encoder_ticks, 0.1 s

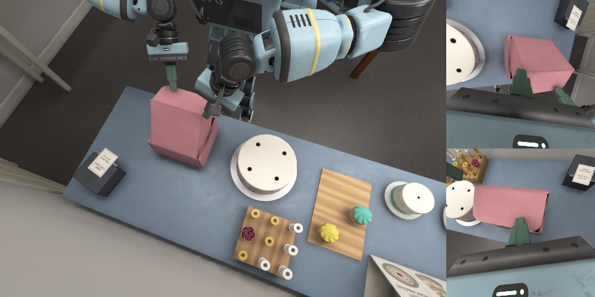R joints 134 30 -106 135 -129 73 93, 455 -49 238, 63 24 -74, 36 -93 1, 0. L joints 141 36 -108 106 -76 60 58, 529 97 272, 21 -31 -93, -18 -94 28, 0. Torso joints 400. Base. Camera 793 251 819, -31 -13 -94, -33 94 -2
3571,2393,844,3584,583,2878,3109,0,3652,2463,821,3249,1178,2733,2704,0,400,0,0,2048

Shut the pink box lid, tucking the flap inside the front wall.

3562,2396,837,3590,567,2877,3111,0,3617,2373,844,3101,1254,2760,2622,0,400,0,0,2048
